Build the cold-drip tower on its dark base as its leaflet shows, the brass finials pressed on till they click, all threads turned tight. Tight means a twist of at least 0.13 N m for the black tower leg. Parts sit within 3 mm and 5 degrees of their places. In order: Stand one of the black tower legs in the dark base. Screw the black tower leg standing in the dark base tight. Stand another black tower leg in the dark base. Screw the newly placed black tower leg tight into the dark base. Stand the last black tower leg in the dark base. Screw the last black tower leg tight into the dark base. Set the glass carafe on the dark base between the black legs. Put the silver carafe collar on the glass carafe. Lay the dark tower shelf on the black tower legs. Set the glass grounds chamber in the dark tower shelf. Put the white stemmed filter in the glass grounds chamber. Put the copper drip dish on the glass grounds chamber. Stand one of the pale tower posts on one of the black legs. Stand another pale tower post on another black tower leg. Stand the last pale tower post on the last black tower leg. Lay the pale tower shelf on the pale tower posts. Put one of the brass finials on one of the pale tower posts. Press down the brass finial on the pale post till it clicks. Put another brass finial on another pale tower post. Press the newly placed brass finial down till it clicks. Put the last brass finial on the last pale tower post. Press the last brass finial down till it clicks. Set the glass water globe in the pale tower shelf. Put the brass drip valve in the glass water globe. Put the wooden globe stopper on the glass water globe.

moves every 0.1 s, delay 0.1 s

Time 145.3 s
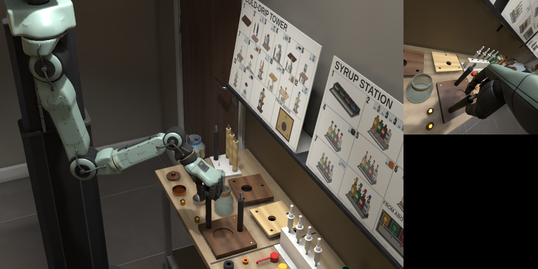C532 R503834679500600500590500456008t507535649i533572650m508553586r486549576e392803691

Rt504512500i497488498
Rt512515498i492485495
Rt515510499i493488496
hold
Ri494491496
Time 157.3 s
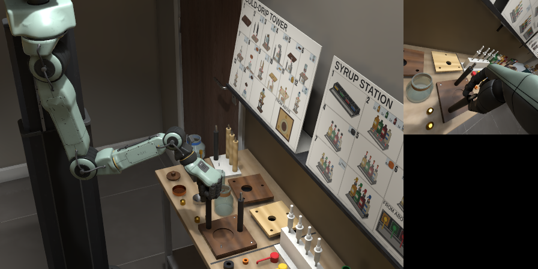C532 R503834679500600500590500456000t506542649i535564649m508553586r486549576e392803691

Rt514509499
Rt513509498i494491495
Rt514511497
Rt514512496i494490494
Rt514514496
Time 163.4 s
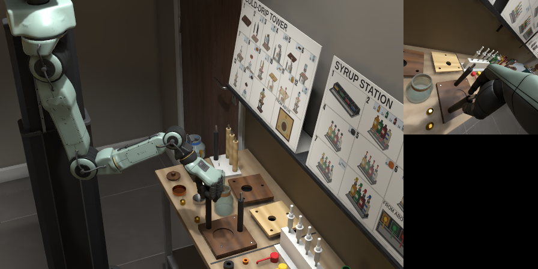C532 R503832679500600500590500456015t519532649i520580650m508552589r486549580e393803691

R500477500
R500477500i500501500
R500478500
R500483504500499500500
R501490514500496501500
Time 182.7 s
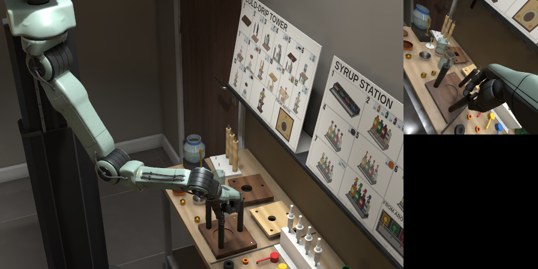C532 R514834652500600500570500572000t506544649i534566650m508554584r486551575e422790666

Rt514509498i494489495
Rt514511497
Rt514512496i494488494
Rt514514495i495487494
Rt514515495i495487494
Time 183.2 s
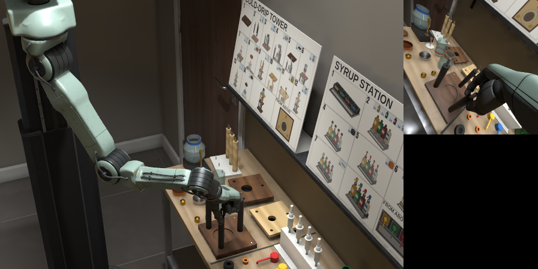C532 R514834652500600500569500572003t511539649i529569650m508554584r486551575e422790666

Ri496486495
Rt511517495
Rt504500499i497501500
Rt503497499i499504500
Rt502496500i500505500
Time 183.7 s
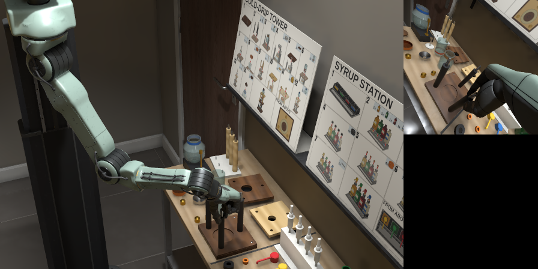C532 R514834652500600500569500572008t518536649i521573650m508554584r486551575e422790666

Rt497498500i503503500
Rt491501500i509500500
Rt486505500i513496500
Rt487508500i513493500
Rt493509500i506492499
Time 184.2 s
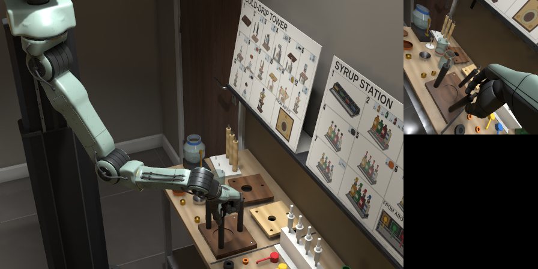C532 R514834652500600500569500572009t509536649i532574651m508554584r486551575e422790666

Rt503512499i498489498
Rt511515498i493485496
Rt513514497i493485495
Rt514509499i495489496
Ri495490496
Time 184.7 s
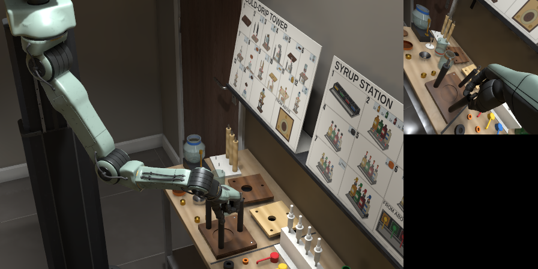C532 R514834652500600500570500572000t507545649i534566650m508554584r486551575e422790666

Rt514509498i494489495
Rt514510497
Rt514512496i494488494
Rt515514495i495487494
Ri495486494
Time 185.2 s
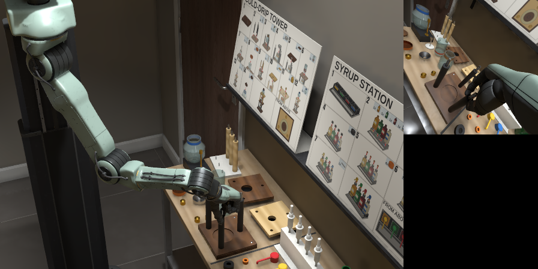C532 R514834652500600500569500572004t512539649i528570650m508554584r486551575e422790666

hold
Rt510518495i499485495
Rt503498499i499503500
Rt501496499i499505500
Rt499496500i501505500
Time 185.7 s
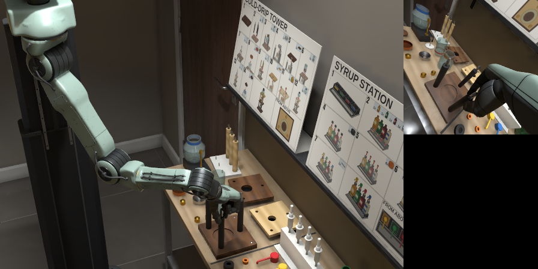C532 R514834652500600500570500572008t519536649i522573650m508554584r486551575e422790666

Rt494499500i506502500
Rt488503500i512497500
Rt486507500i514493500
Rt490509500i509492500
Rt499511499i501491498
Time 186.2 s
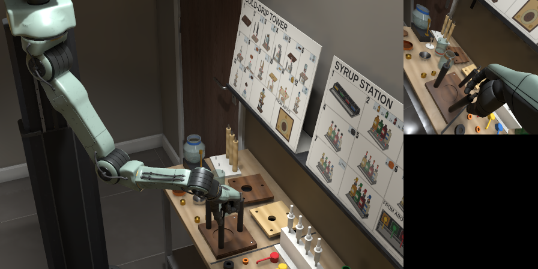C532 R514834652500600500569500572007t506537649i535572651m508554584r486551575e422790666

Rt509514498i495487496
Rt513515498i493485495
Rt514509499i494489497
Rt514509499
Rt514509498i494489495
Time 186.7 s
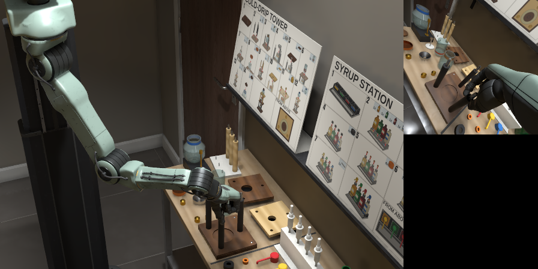C532 R514833652500600500569500572000t507543649i533567650m508554584r486551575e422790666

Rt514511497
Rt514513496i494488494
Rt514514495i494487494
Rt514515495
Ri497486495
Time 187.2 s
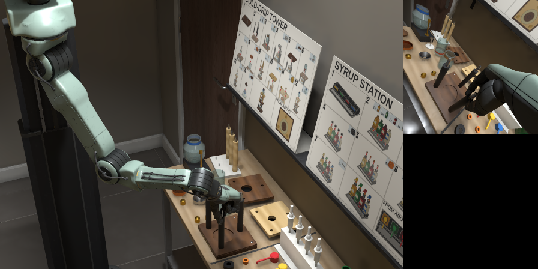C532 R514834652500600500569500572005t513538649i526571650m508554584r486551575e422790666

hold
Rt504500499i498502500
Rt502497499i499505500
Rt501496499
Rt496498500i504503500
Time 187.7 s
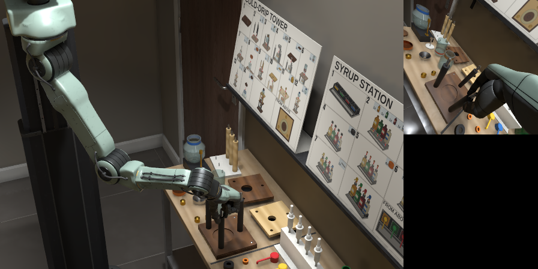C532 R514834652500600500569500572010t520535649i522575650m508554584r486551575e422790666

Rt490501500i510499500
Rt485506500i513495500
Rt487508500i512493500
Rt495510500i505491499
Rt505512499i497488497
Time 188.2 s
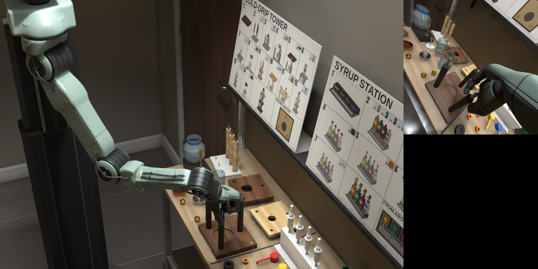C532 R514834652500600500569500572004t504539649i536571651m508554584r486551575e422790666

Rt512515498i492484495
Rt515510499i494489496
hold
Rt514510498i495489496
Rt514511497i494489495
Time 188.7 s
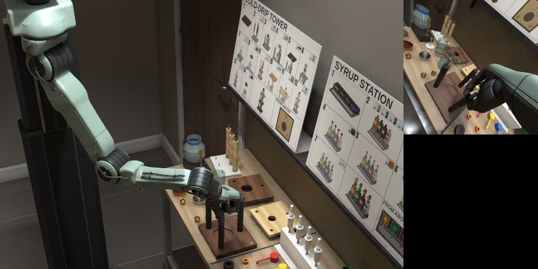C532 R514833652500600500569500572000t508542649i534567650m508554584r486551575e422790666

Rt514512496i493488494
Ri494488494
Rt514515495i495487494
Ri496486495
hold
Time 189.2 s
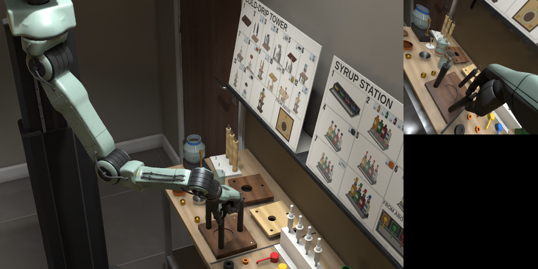C532 R514834652500600500569500572005t515538649i525571650m508554584r486551575e422790666

Rt505500499i497501500
Rt503498499i499503500
Rt502496499i500505500
Rt498498500i502504500
Rt492500500i507501500
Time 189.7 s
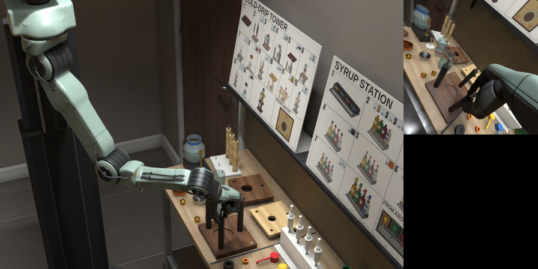C532 R514834652500600500569500572012t520534649i522575650m508554584r486551575e422790666

Rt487504500i512496500
Rt486508500i513493500
Rt492509500i508492499
Rt501511499i500490498
Rt510514498i494486496
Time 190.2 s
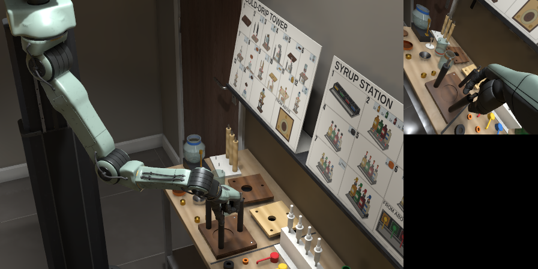C532 R514834652500600500569500572001t504541649i536569650m508554584r486551575e422790666

Rt513515497i493485495
Rt514509499i494489496
hold
Rt514510498i494489495
Rt514512497i494489495
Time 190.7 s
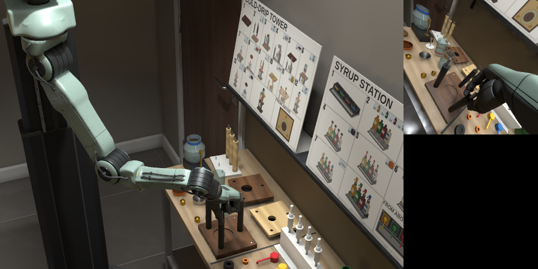C532 R514833652500600500569500572000t508542649i532567650m508554584r486551575e422790666

Rt515513496
Rt514514495i495487494
hold
Rt512516494i497485494
hold
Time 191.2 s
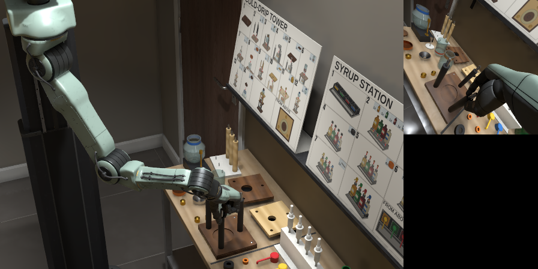C532 R514834652500600500569500572006t516538649i525571650m508554584r486551575e422790666

Rt503499499i497502500
Rt501497500i498505500
Rt500497500i500505500
Rt495499500i505503500
Rt489502500i511499500
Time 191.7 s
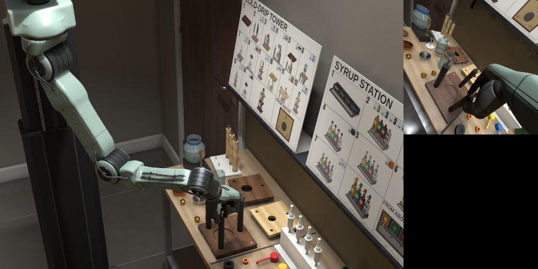C532 R514834652500600500569500572012t519534649i522576650m508554584r486551575e422790666

Rt486506500i514494500
Rt489508500i511492500
Rt497510499i503491499
Rt507513499i496487497
Rt512515498i492485495
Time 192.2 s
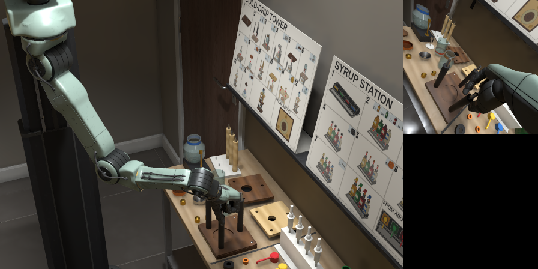C532 R514834652500600500569500572000t505542649i536567650m508554584r486551575e422790666

Rt514510499i494489496
Rt514509499i494490496
Rt514510498
Rt513511497i494489495
Rt513513496i494488495
